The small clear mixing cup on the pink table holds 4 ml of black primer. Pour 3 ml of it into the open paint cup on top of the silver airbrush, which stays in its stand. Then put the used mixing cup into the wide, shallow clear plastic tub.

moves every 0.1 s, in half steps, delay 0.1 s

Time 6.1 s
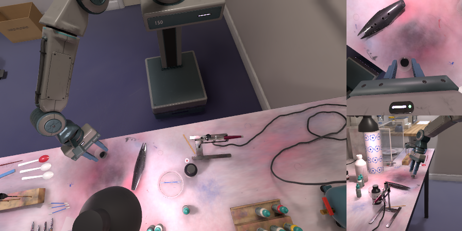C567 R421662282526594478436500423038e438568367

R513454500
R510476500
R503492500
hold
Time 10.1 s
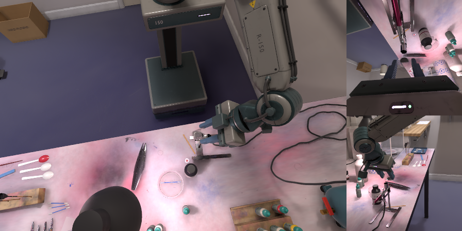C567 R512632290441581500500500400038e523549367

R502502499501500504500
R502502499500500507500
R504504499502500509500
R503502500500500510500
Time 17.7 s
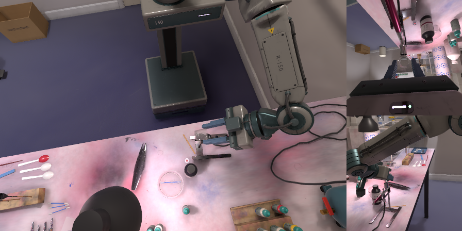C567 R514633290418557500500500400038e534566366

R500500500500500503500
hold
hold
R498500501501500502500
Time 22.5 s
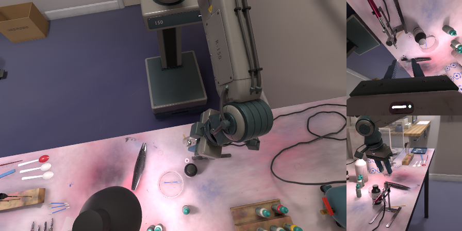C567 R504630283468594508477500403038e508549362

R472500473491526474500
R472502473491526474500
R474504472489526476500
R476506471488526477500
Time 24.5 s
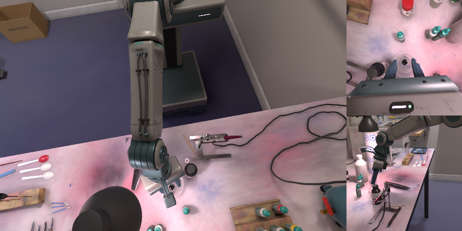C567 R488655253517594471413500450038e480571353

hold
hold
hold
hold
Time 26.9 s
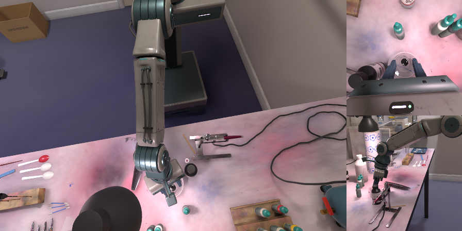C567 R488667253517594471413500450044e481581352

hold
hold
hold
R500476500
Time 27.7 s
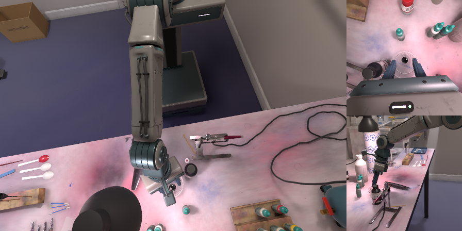C567 R487655254517594471413500450044e480569353

R478436541500500500536
R473442548
R472448549
R477458542
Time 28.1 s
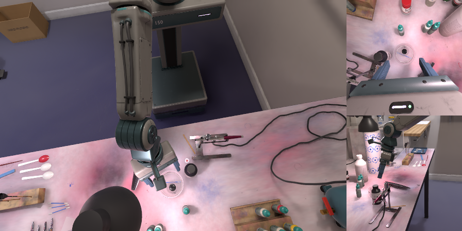C567 R481643264517594470413500450080e475549360

R483470530e496456521
R492486516
hold
hold
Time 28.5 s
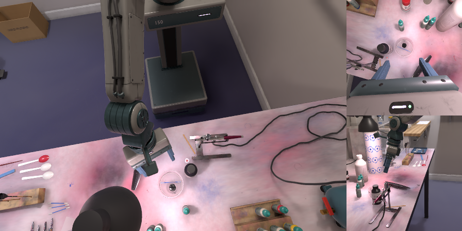C567 R479639268517594470413500450080e475542363

hold
hold
hold
hold
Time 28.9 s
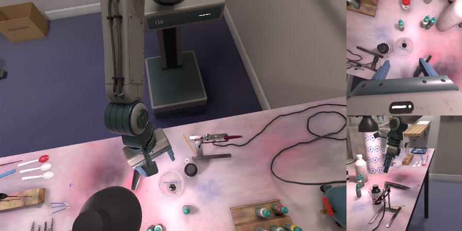C567 R479639268517594471413500450080e475543363

hold
hold
hold
hold
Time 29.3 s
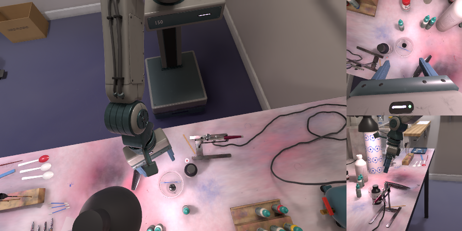C567 R479639268517594471413500450080e475543363

hold
hold
hold
hold
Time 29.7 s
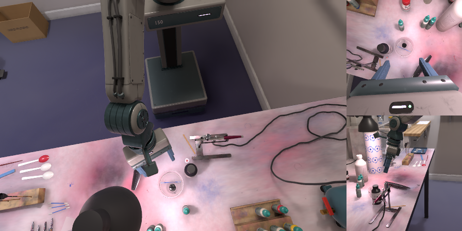C567 R479639268517594471413500450080e475543363

hold
hold
hold
hold
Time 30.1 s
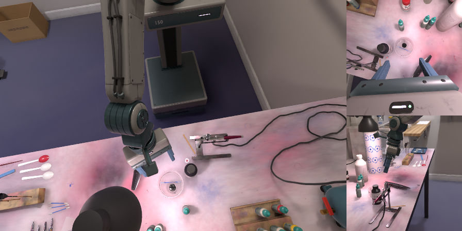C567 R479639268517594471413500450080e475543363

done
